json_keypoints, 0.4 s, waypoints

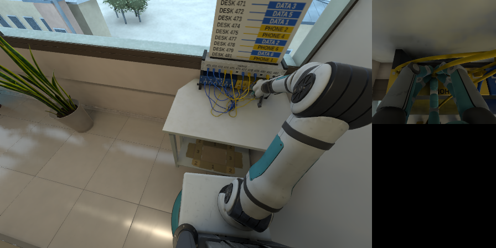R 715 -205 83, 72 -8 -69, 62 51 59, 15, tips 0 -15 145, 16 -5 145, 10 11 147, -9 13 143, -11 -5 147. Base. Camera 13 193 616, 58 5 -81, 9 -100 0
{"arm": {"points": [628.8, -194.5, 165.3, 704.4, -213.6, 72.4, 726.1, -195.7, 93.0], "thumb": [0.0, -15.5, 145.5], "index": [15.8, -5.2, 145.3], "middle": [9.7, 11.1, 147.2], "ring": [-9.4, 13.0, 143.4], "little": [-11.3, -5.2, 146.9]}, "base": [0.0, 0.0, 0.000]}

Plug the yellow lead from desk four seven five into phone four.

{"arm": {"points": [617.6, -192.9, 172.2, 688.9, -215.7, 75.3, 719.4, -190.5, 104.2], "thumb": [0.0, -21.5, 146.5], "index": [21.3, -7.5, 146.6], "middle": [12.7, 18.2, 146.6], "ring": [-13.1, 17.8, 147.3], "little": [-20.9, -6.3, 146.6]}, "base": [0.4, -0.1, 0.000]}
